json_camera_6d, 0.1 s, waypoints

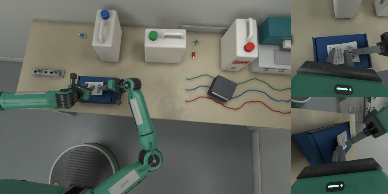R -241 -49 995, -85 6 53, -53 -20 -82, 0. L -310 -59 986, 23 -32 92, 94 32 -12, 30. Base. Camera 1883, -2 -20 -98
{"right": {"position": [-0.241, -0.049, 0.995], "rotation": [-0.060, 0.977, -0.203, -0.531, -0.204, -0.822], "gripper": 0.000}, "left": {"position": [-0.310, -0.059, 0.986], "rotation": [0.253, -0.893, -0.372, 0.940, 0.319, -0.125], "gripper": 0.030}, "base": [0.000, 0.000, 0.000]}

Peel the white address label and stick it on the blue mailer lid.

{"right": {"position": [-0.241, -0.049, 0.994], "rotation": [-0.061, 0.977, -0.202, -0.527, -0.204, -0.825], "gripper": 0.000}, "left": {"position": [-0.307, -0.056, 0.996], "rotation": [0.251, -0.893, -0.374, 0.939, 0.318, -0.129], "gripper": 0.030}, "base": [0.000, 0.001, 0.000]}
